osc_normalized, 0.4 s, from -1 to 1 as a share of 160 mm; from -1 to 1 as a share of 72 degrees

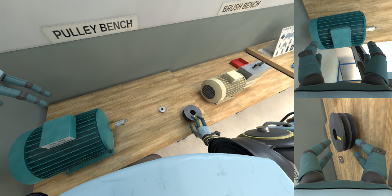R 284 -392 887, 87 -13 -47, -46 7 -88, 57, tips 19 -36 131, 19 37 131, -19 37 131, -19 -37 131. L 362 307 1279, 0 0 -100, 0 -100 0, 112, tips 19 66 131, 19 -66 131, -19 -66 131, -19 66 131. Base. Head -14 55. Camera 121 -18 1523, 56 -14 -82, -25 -97 0

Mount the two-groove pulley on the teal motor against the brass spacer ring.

[0.181, -0.028, -0.090, -0.001, -0.002, 0.002, -0.02, 0.000, 0.000, 0.000, 0.000, 0.000, 0.000, 0.000, 0.000, 0.000, 0.000, 0.000, 0.000, 0.000, 0.000, 0.000, 0.000, 0.000, 0.000, -1.00, 0.000, 0.000, 0.000, 0.000, 0.000, 0.000, 0.000, 0.000, 0.000, 0.000, 0.000, 0.000, 0.000, 0.000, 0.000, 0.000, 0.000]
